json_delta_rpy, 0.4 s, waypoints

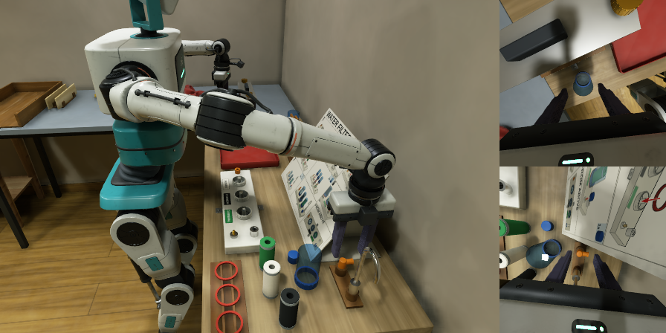R 546 -425 87, 0 4 -100, 100 3 0, 54. L 267 437 130, 0 0 -100, -23 -97 0, 76. Base. Camera 260 -941 648, 8 85 -52, 100 -9 0

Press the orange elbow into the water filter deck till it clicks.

{"right": {"position": {"x": -0.8, "y": 0.3, "z": -35.0}}, "left": {"position": {"x": 0.1, "y": -0.1, "z": 0.1}}}
